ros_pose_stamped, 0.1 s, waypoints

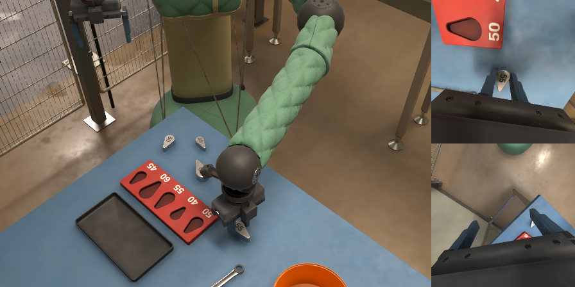R 577 -281 230, 0 0 -100, 0 100 0, 110. L 1042 -9 23, 0 0 -100, -50 87 0, 29. Camera 1670 -105 1013, -66 6 -74, 12 99 -3
right_pose: {position: {x: 0.5770, y: -0.2808, z: 0.2303}, orientation: {x: 0.000, y: -1.000, z: -0.001, w: 0.001}}
right_gripper: {position: 0.1100}
left_pose: {position: {x: 1.0417, y: -0.0086, z: 0.0232}, orientation: {x: 0.258, y: -0.966, z: -0.002, w: 0.001}}
left_gripper: {position: 0.0291}

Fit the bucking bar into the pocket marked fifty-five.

right_pose: {position: {x: 0.5777, y: -0.2808, z: 0.2308}, orientation: {x: 0.000, y: -1.000, z: 0.000, w: 0.001}}
left_pose: {position: {x: 1.0414, y: -0.0078, z: 0.0233}, orientation: {x: 0.259, y: -0.966, z: -0.001, w: 0.001}}
left_gripper: {position: 0.0195}
